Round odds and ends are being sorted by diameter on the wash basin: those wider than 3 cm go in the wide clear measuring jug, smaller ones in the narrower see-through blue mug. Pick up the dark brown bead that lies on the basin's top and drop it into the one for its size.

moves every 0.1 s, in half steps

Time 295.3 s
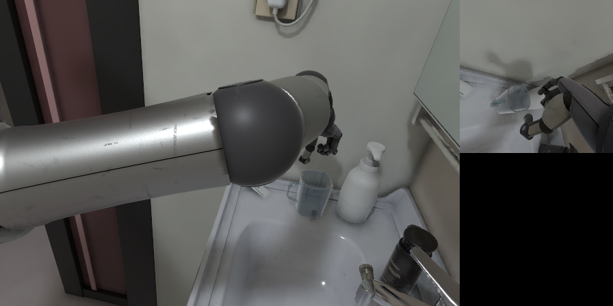C532 R554586390501600500577499563030t512510591i513568592m505536562r491534555e507529307

R473478482
hold
hold
hold
hold
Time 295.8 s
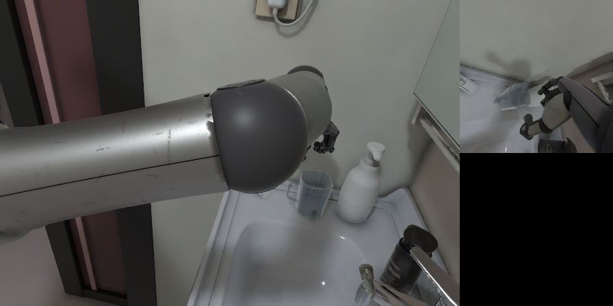C532 R552584388501600500577500563030t513510591i513568592m505536562r491534555e507528303

hold
hold
hold
hold
hold
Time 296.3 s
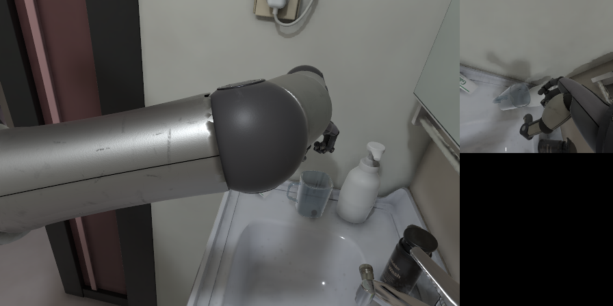C532 R552584388501600500577500563030t513510591i513568592m505536562r491534555e507528303

done
